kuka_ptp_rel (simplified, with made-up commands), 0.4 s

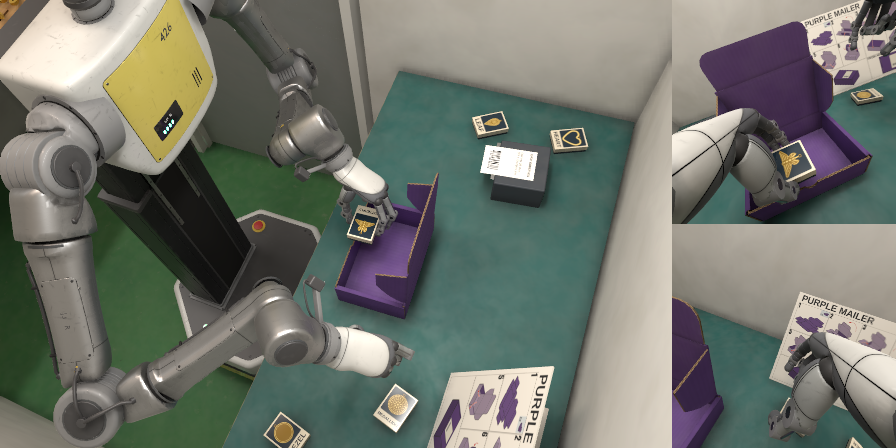R joints 19 50 -31 123 35 -67 60, 592 -233 192, 1 34 -94, 100 -1 1, 42, tips 12 11 130, 16 91 132, 7 47 80, -11 43 71. L joints 8 16 -52 127 -9 -87 66, 453 15 120, 2 -30 -95, -100 -5 0, 50, tips 13 -18 134, 26 -84 135, 7 -84 135, -11 -47 60. Torso joints 837. Base. Camera 752 -485 1188, -29 39 -87, 91 38 -13

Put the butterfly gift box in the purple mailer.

R: PTP_REL {A1 0.09, A2 0.03, A3 0.01, A4 0.26, A5 -0.02, A6 -0.27, A7 0.16}
R: GRIP(42.5)
L: PTP_REL {A1 8.42, A2 -3.10, A3 -4.54, A4 -9.25, A5 1.19, A6 0.83, A7 7.20}
L: GRIP(35.6)
SET_torso({t1 -1.2})
